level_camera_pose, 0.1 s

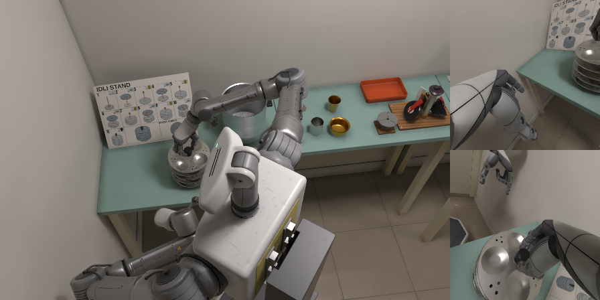R -216 1391 1010, 1 100 1, -80 2 -59, 24, tips 15 30 134, 25 70 135, 6 70 135, -11 47 60. L -263 1418 709, 9 96 25, 94 0 -34, 61, tips 10 1 134, 16 -103 136, 7 -47 80, -11 -44 71. Base. Camera 1564, -4 81 59, 100 5 0
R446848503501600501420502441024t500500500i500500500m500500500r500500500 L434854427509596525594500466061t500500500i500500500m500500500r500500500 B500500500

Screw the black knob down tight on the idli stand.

R446850503500600500402500482009t505541481i497477492m499479491 L434855428509597525594500466061
